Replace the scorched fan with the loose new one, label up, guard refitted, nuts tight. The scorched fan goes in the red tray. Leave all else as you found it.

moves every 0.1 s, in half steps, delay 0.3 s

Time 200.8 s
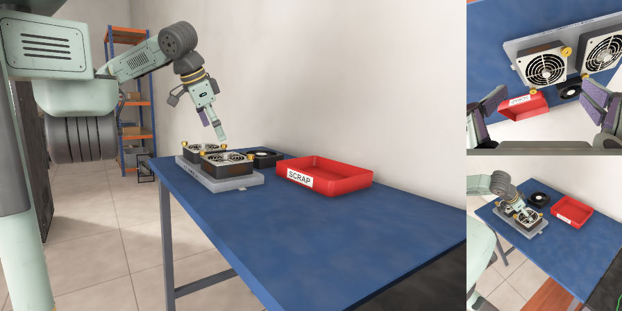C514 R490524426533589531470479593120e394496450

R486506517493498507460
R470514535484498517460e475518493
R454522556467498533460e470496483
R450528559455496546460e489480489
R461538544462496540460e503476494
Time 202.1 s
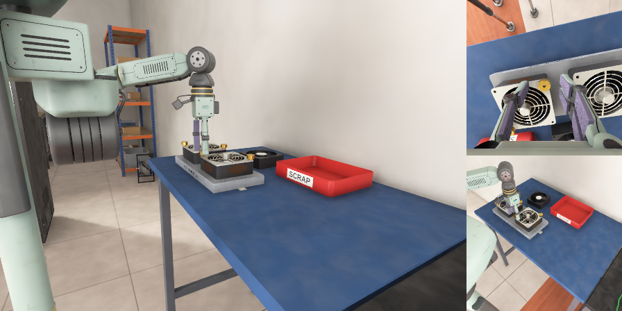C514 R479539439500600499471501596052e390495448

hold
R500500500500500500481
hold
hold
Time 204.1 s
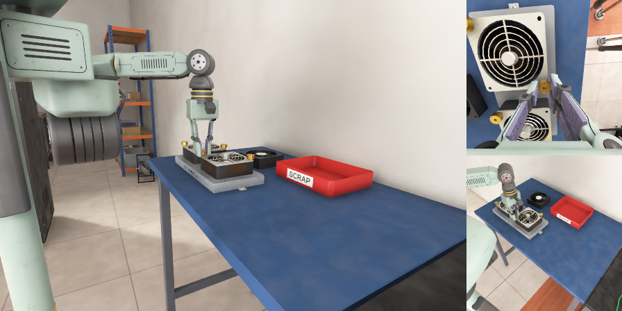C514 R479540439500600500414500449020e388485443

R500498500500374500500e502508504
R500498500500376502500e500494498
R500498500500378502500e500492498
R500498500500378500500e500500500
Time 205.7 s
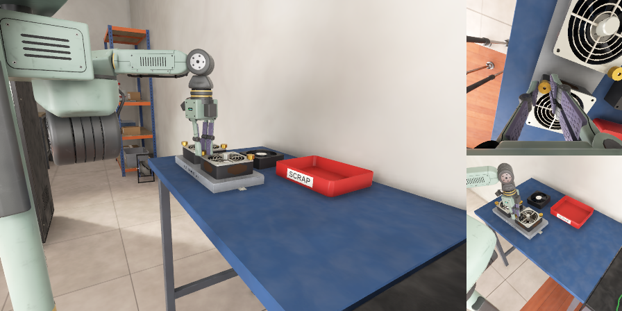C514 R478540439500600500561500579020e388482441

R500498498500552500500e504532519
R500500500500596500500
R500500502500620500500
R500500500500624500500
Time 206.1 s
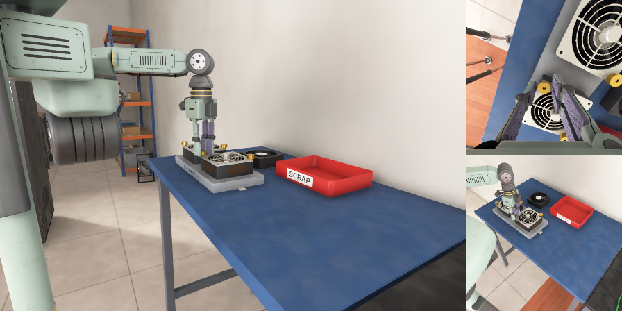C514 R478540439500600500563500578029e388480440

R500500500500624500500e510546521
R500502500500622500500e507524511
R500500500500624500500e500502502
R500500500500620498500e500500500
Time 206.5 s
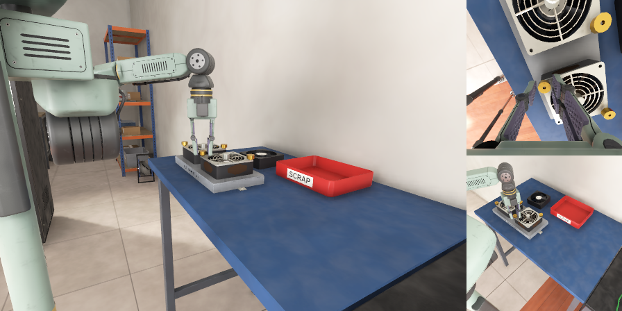C514 R478539439500600499600500505029e389492446

R500500500500620498500e500500500
R500500500500622498500e500498498
R500500500500622500500e502500500
R500500500500622500500e500498500
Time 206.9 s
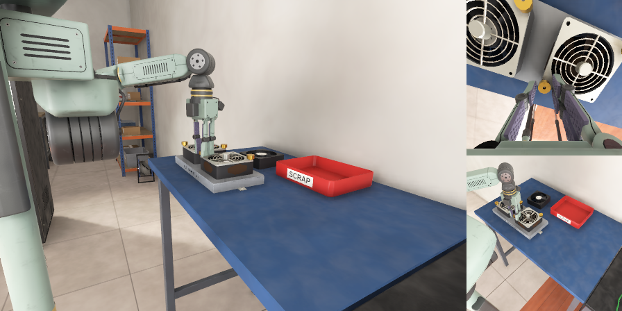C514 R478540439500600499566499425029e390495448

R500500500500622498500e500496498
R500500500500622498500e500502500
R500500500500622500500e500498500
R502500500500622500500e502496500
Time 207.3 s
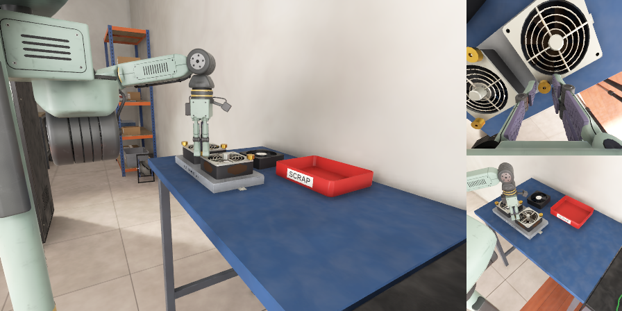C514 R478540439500600500483500401029e390495448

R500500500500624500500e500498500
R500500500500626498500e498498498
R500500500500624498500e500508502
R500500500500622500500e500504502
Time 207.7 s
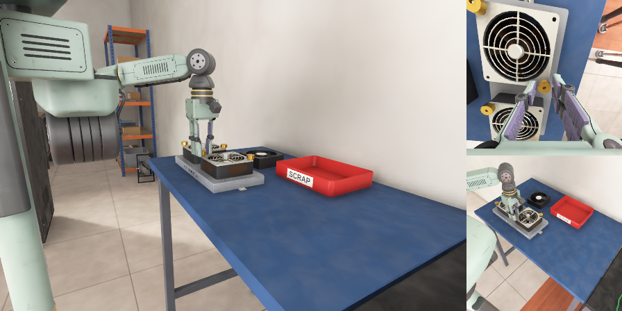C514 R479540439500600500413500451029e390494448

R500500500500624500500e504504502
R500500500500624500500e500500500
R500500500500622500500e503514506
R500500500500614500500e502502502
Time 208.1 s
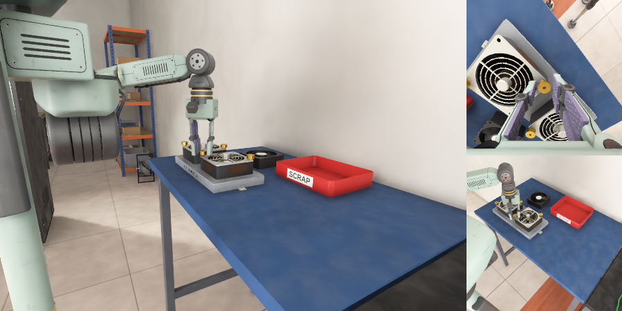C514 R478540439500600500407500538029e390495448

R500500500498574500500
Re498494498
R500500500500504500500
hold
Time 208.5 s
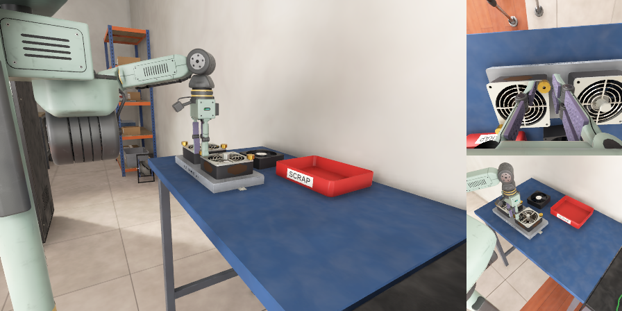C514 R479540439500600500465500594029e390496448

R500500498500500500484
R500500498500498500500
R500500498502490500500
R500500500502448500500
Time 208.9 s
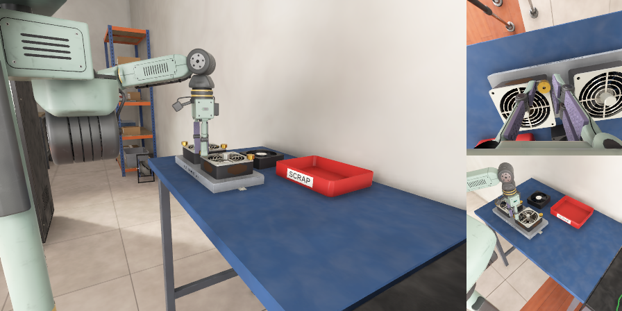C514 R479540439500600499470501595029e390496448

R500500500500404500500
R500500500500382500500e487440471
R498500500500376500500e492464481
R498500500500376500500e495478487
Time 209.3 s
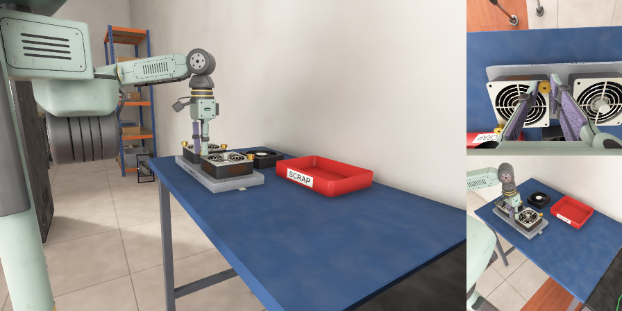C514 R479540439500600500448500585021e390494447

R498500500500378500500e500492496
R498500500500376500500e502506502
R498500500500378500500e502506502
R498500498500376500500e500500500
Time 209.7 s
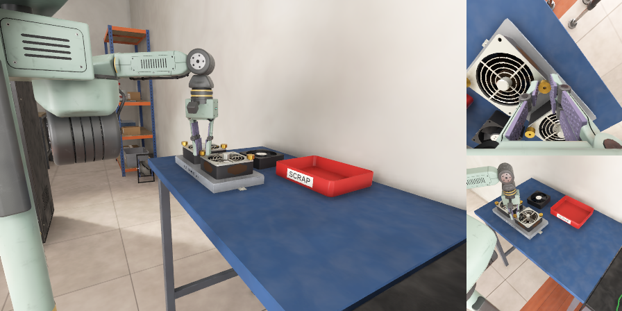C514 R479540439501600500401500513020e388486443

R498500498498378500500e500498498
R498500498498378500500e500498498
R498500498500380500500e500502500
R498500498500378502500e501510506
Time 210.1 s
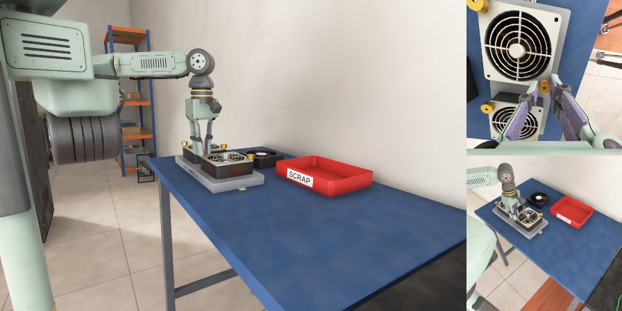C514 R479540439500600501428501431020e388485443

R500500498498376500500e500500500
R500500498498376500500e500496498
R500500498500376500500e500502502
R500500498500380500500e500504502
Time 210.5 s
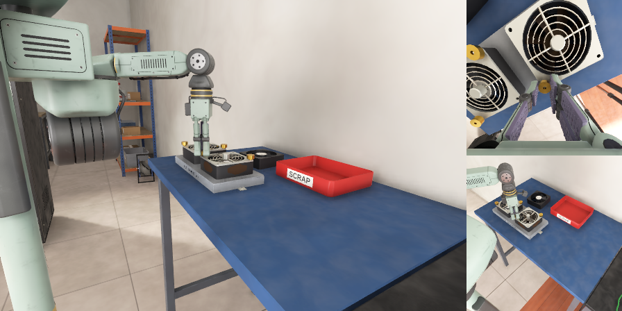C514 R478540439500600501508501400020e388486443

R500500498498376500500e500504502
R500500498498376500500e500500500
R500500498500378500500e500496498
R500500498500376500500e500502500
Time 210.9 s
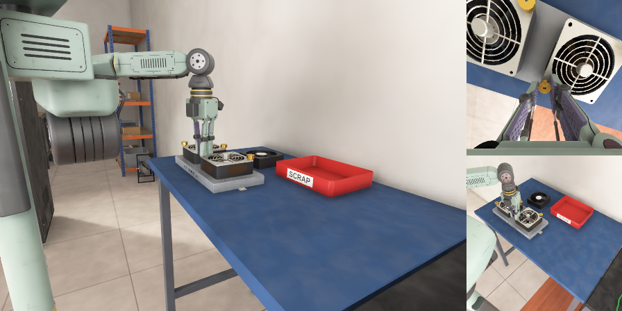C514 R478540439500600501583500444020e388485443

R500500498500380500500e502508504
R500500500500378500500e500496498
R500500500500386500500
R500500500500426500500
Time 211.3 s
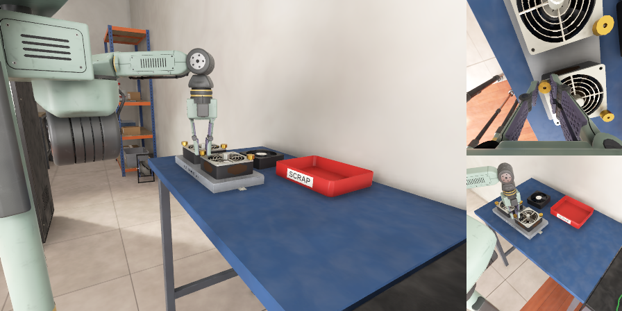C514 R478540439500600500595500530020e388485443

R500500500500470500510
R500500500500498500509
R500500500500512500500
R500500500500552500500
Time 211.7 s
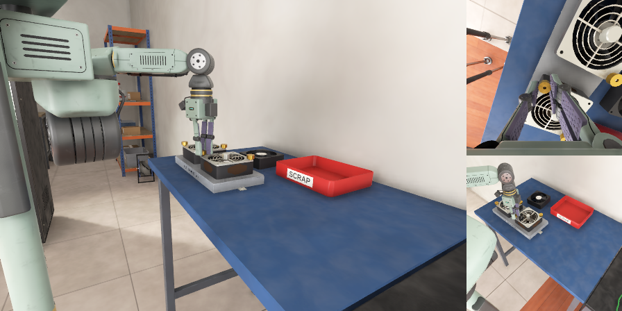C514 R478539439500600500558500582020e388481441

R500500500500596500500e505554529
R500500500500618500500
R500500500500624500500
R500500500500624500500e508536517
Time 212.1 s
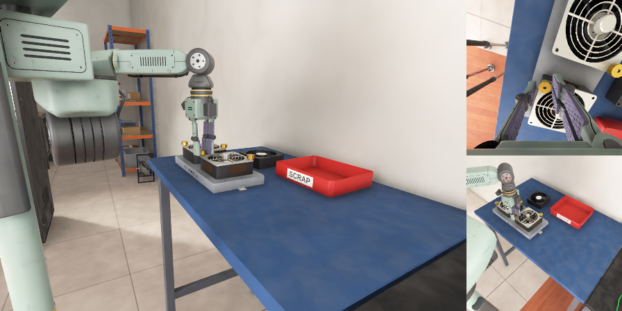C514 R478539439500600500576500565029e388483442

R500500500500622500500e507524511
R500500500500622500500e502504502
R500500500500622500500e498490496
R500500502500622500500e500498500
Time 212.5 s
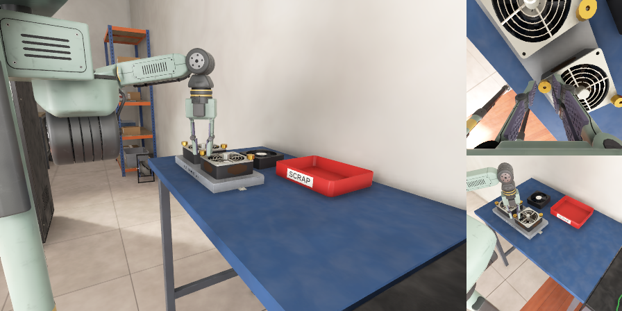C514 R478539439500600500598500482029e389494447

R500500500500624500500e500498500
R502500500500624500500e502506504
R500500500500622500500e500500500
R500500500500624498500e497490494
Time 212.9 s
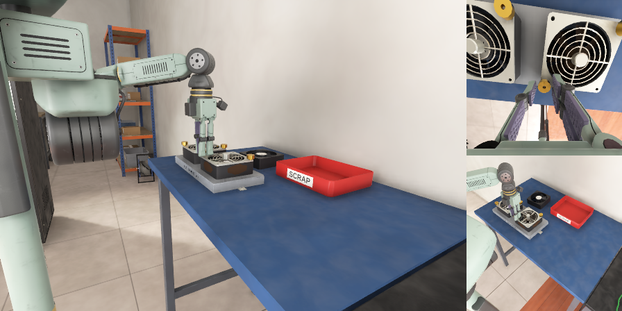C514 R478539439500600500547500412029e390495448

R500500500500624500500e498500500
R500500500500622500500e502504502
R502500500500622500500e502508504
R500500500500624500500e500500500
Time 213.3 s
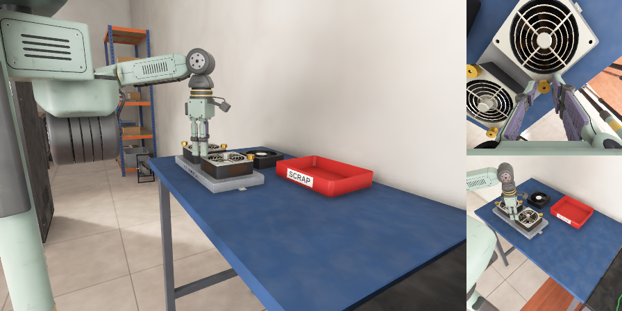C514 R478539439500600500461500408029e390494447

R500500500500624500500e498500500
R500500500500622500500e498500500
R500500500500624500500e498494498
R500500500500622500500e500494498
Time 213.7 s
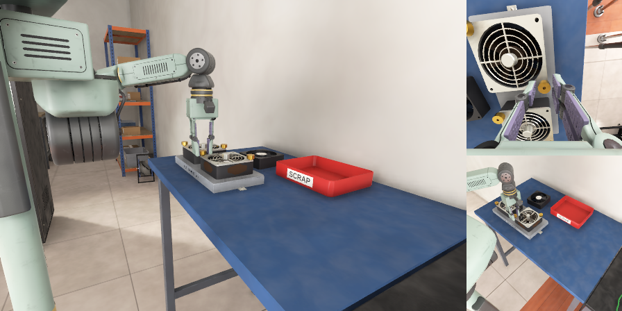C514 R478539439500600500404500472029e390495448

R500500500500622500500e500504502
R500500500500622500500e500500500
R500500500500614500500e502506502
R500500498500574500500
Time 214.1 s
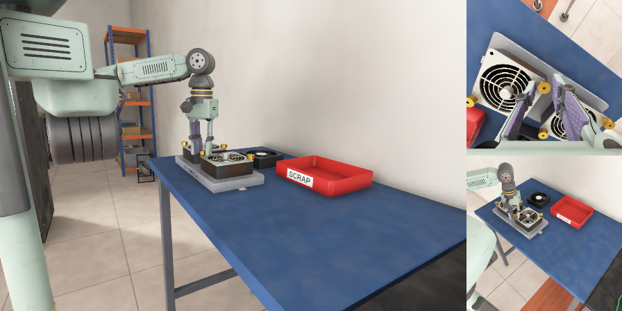C514 R478539439500600500418500557029e390494448

R500500500500528500500
hold
hold
R500502500500496500484
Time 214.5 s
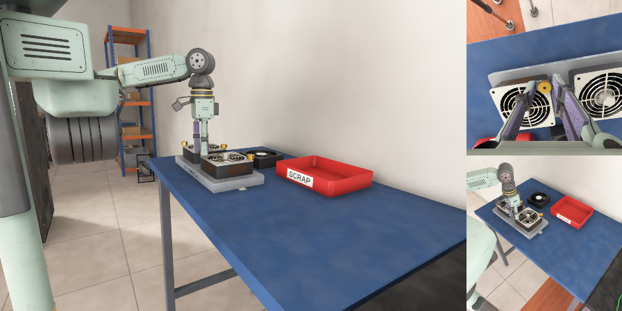C514 R479539439500600500470500596029e390496448

R500502500500486500500
R500502500500446500500
R500500500500402500500e490446477
R500500500500380500500
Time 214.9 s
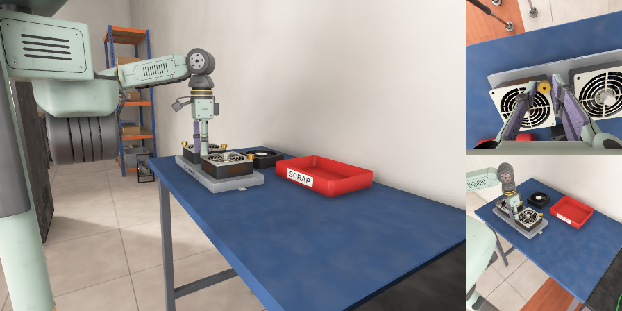C514 R478540439500600500469500595026e390496448

R500500500500378502500e494458481
R500500500498378502500e499480490
R500500500500376500490e500496498
R498500500500376500500e498498498
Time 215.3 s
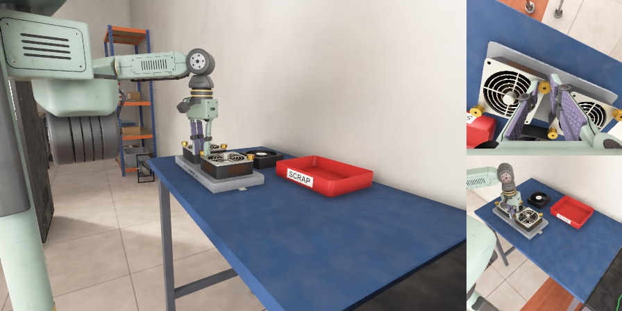C514 R479540439500600500416500554020e389488445

R498500500500380500500e498494496
R498500500500378502500e500500500
R498500500500378502500e502508504
R498500500500376502500e502502502
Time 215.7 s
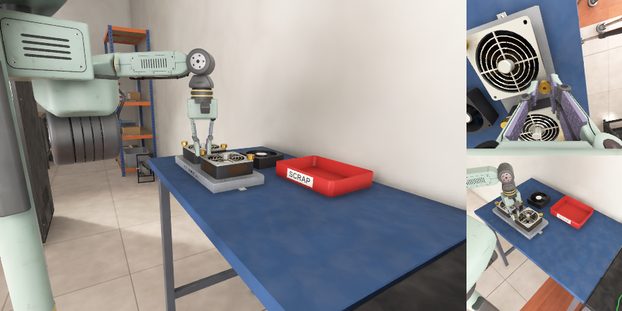C514 R479540439500600500405500468020e388485443

R498500498500376502500e502502502
R498498498498378500500e500498498
R500498498498378500500e498496498
R500498498500378502500e502500502
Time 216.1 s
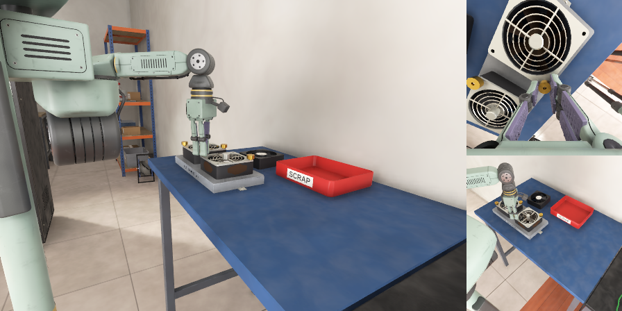C514 R479540439500600500465500406020e388485443

R500498498500374502500e502504504
R500498498498376500500e500500500
R500498498500376500500e500502502
R500498498500378500500e500500500
